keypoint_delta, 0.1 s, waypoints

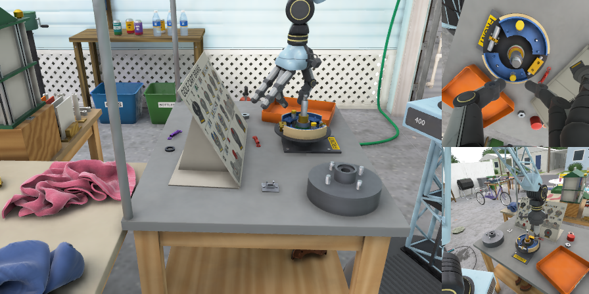R 225 419 1190, 0 100 0, -89 0 -45, 39, tips 0 -32 176, 30 125 156, 0 30 178, -30 124 157. Base. Camera 555, 0 44 90, 100 1 0

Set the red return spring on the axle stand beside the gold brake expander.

R470505495502500526498500474t500491500i500500500m500508500r500500500 B499500500
